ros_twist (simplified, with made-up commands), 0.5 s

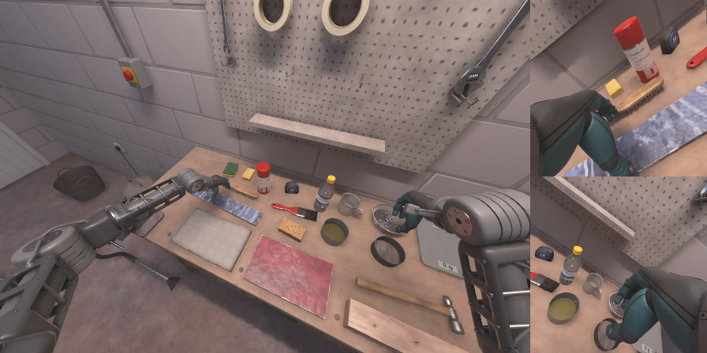R 595 -199 318, 0 0 -100, 100 0 0, 36, tips 15 21 124, 21 72 125, 4 72 125, -13 72 122. L 618 431 71, 0 0 -100, -100 7 0, 89, tips 15 5 124, 21 -99 126, 4 -99 125, -12 -99 122. Base. Head 24 47. Camera 233 33 745, 62 28 -73, 41 -91 0

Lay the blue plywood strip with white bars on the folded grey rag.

right_twist: {linear: {x: 0.000, y: 0.000, z: 0.000}, angular: {x: 0.00, y: 0.00, z: 0.00}}
right_gripper: {position: 0.036}
right_thumb: {thumb_x: 0.000, thumb_y: 0.000, thumb_z: 0.000}
right_index: {index_x: 0.000, index_y: 0.000, index_z: 0.000}
right_middle: {middle_x: 0.000, middle_y: 0.000, middle_z: 0.000}
right_ring: {ring_x: 0.000, ring_y: 0.000, ring_z: 0.000}
left_twist: {linear: {x: -0.001, y: 0.000, z: -0.089}, angular: {x: 0.02, y: 0.00, z: -0.02}}
left_gripper: {position: 0.088}
left_thumb: {thumb_x: 0.000, thumb_y: 0.000, thumb_z: 0.000}
left_index: {index_x: 0.000, index_y: 0.000, index_z: 0.000}
left_middle: {middle_x: 0.000, middle_y: 0.000, middle_z: 0.000}
left_ring: {ring_x: 0.000, ring_y: 0.000, ring_z: 0.000}
cmd_vel: {linear: {x: 0.000, y: 0.000}, angular: {z: 0.000}}
head: {pan: 0.00, tilt: 0.00}
